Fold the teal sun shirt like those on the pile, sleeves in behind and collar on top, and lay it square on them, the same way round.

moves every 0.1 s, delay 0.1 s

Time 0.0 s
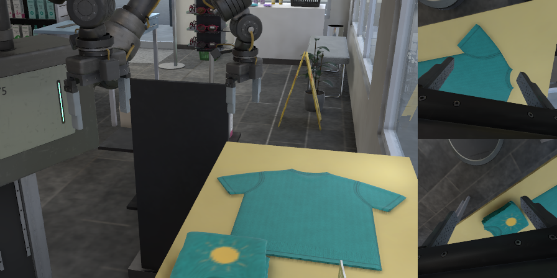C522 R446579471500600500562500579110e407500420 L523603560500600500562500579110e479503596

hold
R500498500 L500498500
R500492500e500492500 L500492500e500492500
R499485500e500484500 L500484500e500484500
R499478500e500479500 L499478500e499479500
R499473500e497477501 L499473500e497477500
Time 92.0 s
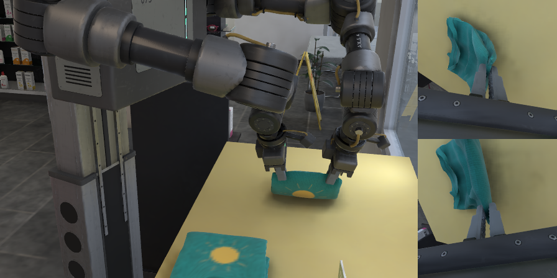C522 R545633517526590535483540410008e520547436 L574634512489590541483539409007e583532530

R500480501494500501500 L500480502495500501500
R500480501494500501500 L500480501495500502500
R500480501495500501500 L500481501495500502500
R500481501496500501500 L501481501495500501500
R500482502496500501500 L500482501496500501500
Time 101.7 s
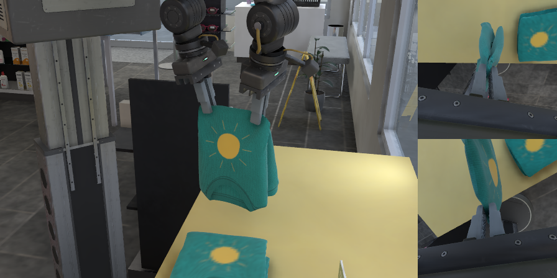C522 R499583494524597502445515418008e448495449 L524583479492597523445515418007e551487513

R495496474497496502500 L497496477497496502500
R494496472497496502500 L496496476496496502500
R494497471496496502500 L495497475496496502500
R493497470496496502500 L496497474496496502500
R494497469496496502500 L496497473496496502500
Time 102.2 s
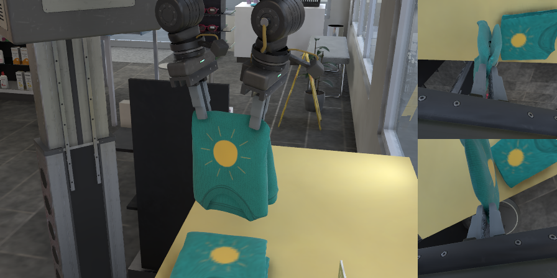C522 R496581478520598497452507413008e442491441 L521581464487598516452507413007e547488508

R494497468496495502500 L496496472495495502500
R493497467495495503500 L495497471495495502500
R493497466495496503500 L496498470495495502500
R494498466495495502500 L496498470495495502500
R494499465495495502500 L495499470495495502500
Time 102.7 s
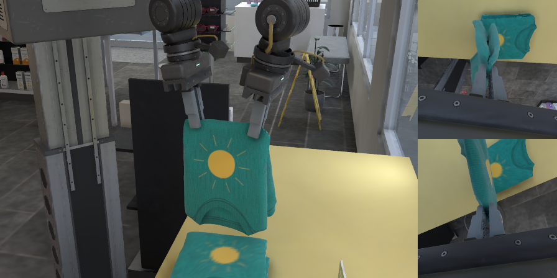C522 R493580461517598490460498409008e436487435 L519580449482598506460498409007e542490502

R493499466495495502500 L495499470495495502500
R493499467496496501500 L495499471495496502500
R493500467496496501500e490495492 L495500471495496501500
R494500467495496502500e491493494 L495501472495495501500
R494500468495495502500 L496501473495495501500
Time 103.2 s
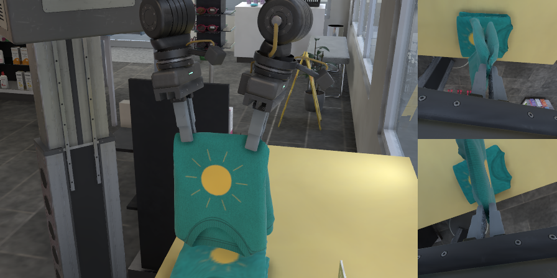C522 R489580444515598485467490406008e431485431 L517580435479598498467491406007e536493497

R494501470495495501500 L496501473495495501500
R495501470496496501500 L496501474495496501500
R495502471496497501500 L496501475495496501500
R495502473496497501500 L496501477496496501500
R495502476496496501500 L496502478496496501500
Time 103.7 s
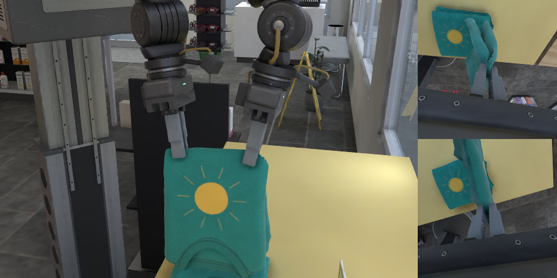C522 R487581428514597478474482405008e426484428 L515581421477597488474482405007e527497491

R495501477496496501500 L497502480496497501500
R496501479497497500500 L497501482496497500500
R497501481497498500500 L497501483497497500500
R497501484497498500500 L498501485497497501500
R497501485498498500500 L498501487
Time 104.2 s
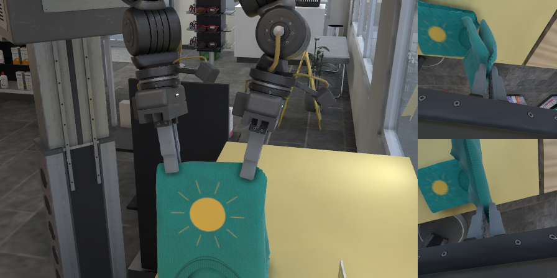C522 R484582416514595473480476405008e423485425 L513582411476595481481476405007e517501485

R498501487498498501500 L498501489498498500500
R498501491 L498501491498498500500
R499500496499499500500 L500500495
hold
L500499500
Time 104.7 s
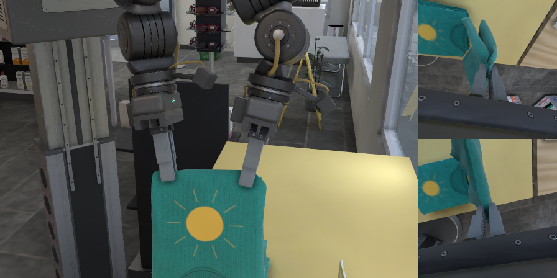C522 R483582412514595471483474405008e422485424 L512582407476595479483474405007e512504484

hold
hold
hold
hold
hold
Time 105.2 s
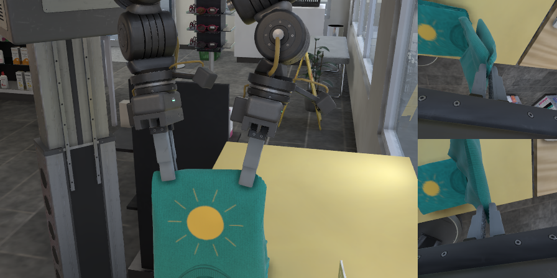C522 R483582412514595471483474405008e422485424 L512582407477595478483474405007e512504484

hold
hold
hold
hold
hold
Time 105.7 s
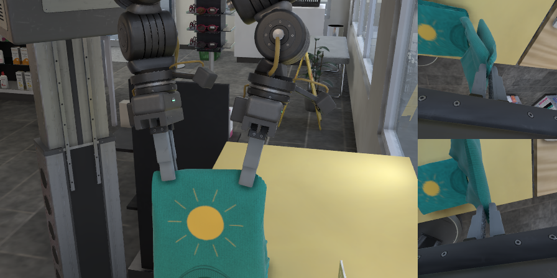C522 R483582412514595471483474405008e422485424 L512582407477595478483474405007e512503484

hold
R500503497 L500504497
R500506494 L500507494
R499508492 L499510492
R498509492 L499510491
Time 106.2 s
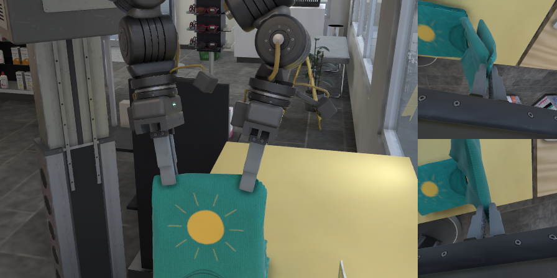C522 R484584411514595471483474405008e422486424 L512584405476595478483474405007e509506482

R499511493 L500511492
R500513495 L501512494
R501515498501500500500 L501515498
R502515501502500500500 L501516501501499499500
R502514505 L502515504
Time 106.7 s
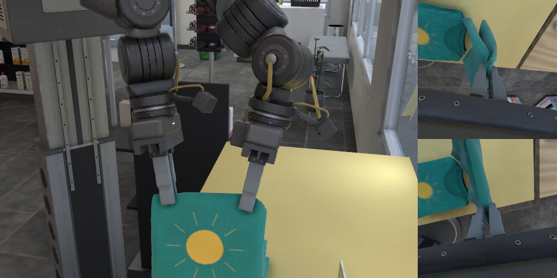C522 R484592408514595473483475405008e422492423 L512592403477595479483475405007e503516482

R502511508501500499500 L502512507501500500500
R502507513501500499500 L503508512
R503504517501500500500 L503504516501499500500e519487504
R503500520501500500500 L504500520e530483507
R504498521 L504498522501500500500e537485512
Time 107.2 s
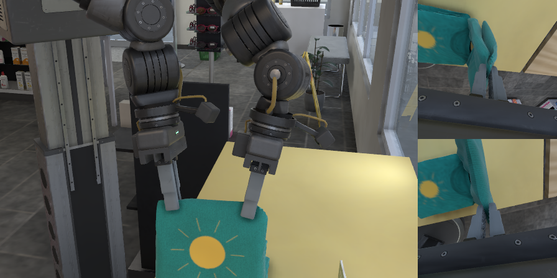C522 R485595415515596475482477404008e424495424 L513596409477596481484477404006e510513484

R504499521 L504497522e541488516
R503501521 L503500521e540491516
R503503520 L503502520e534496517
R503505519 L502505519500500500500
R503506517499500500500 L502506517499500500500
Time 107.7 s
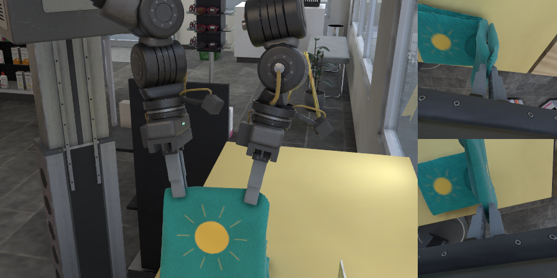C522 R487596425515596475483478404008e428496427 L515596420478596481483477404006e529509492

R502508517 L502508517498500501500
R502508517499500501500 L503508517498500501500
R503509516498500501500 L503509517498500501500
R503509515e512503511 L503509515498500501500
R502509515498500500500e511506510 L503509514498500501500
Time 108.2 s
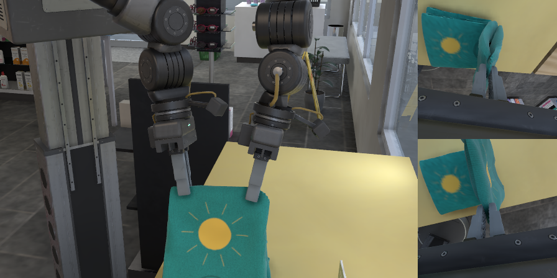C522 R489601434514595472482475405008e434499432 L517601429477595478483474405006e541512501

R502509514e510507509 L502509514498500500500
R502509513499500500500e509508508 L501509513497500500500
R501509512498499500500e507510507 L501509512497500501500
R501509511e505512506 L502510511497500501500
R502509510498500500500e506514507 L502509510
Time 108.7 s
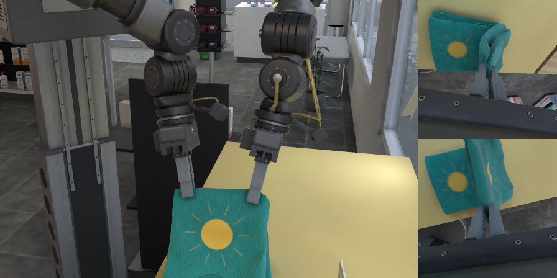C522 R489605440514594470483472405008e438502435 L518605435476594474483470406006e547515507

R502509509e505514506 L501508509498500500500
R500509509499500501500e505513506 L501509510498500501500
R501504506498500500500 L501505507497500501500
R501504505
L500501502
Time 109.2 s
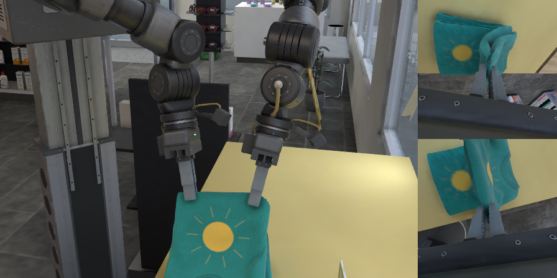C522 R490609444514593467483469406008e441509439 L519610439475592470483466407006e552519514

hold
hold
hold
hold
hold
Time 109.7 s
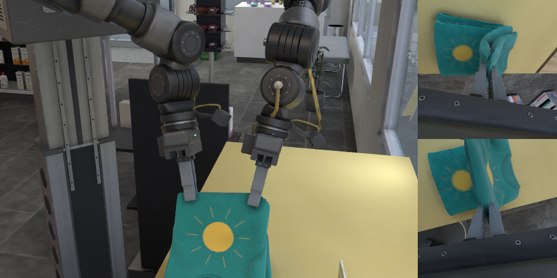C522 R490609444514593467483469406008e441509439 L519610439475592470483466407006e552519514

hold
Re495511496
Re491520493
Re489526493
Re490526495
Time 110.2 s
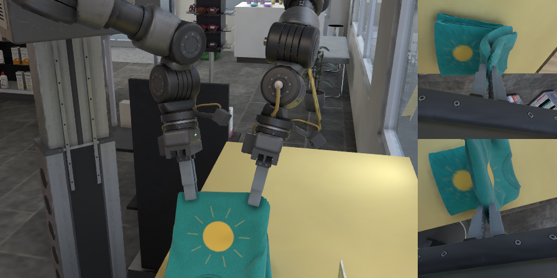C522 R490609444514593467483469406008e438515437 L519610439475592470483466407006e552519514

Re490528497
R500502502e494522500 L501501502499500500500
R500505506499500501500e502512506 L501504506498500500500
R501507509498500501500e507505509 L502507509497500500500
R502509512e509504511 L503508512496500501500
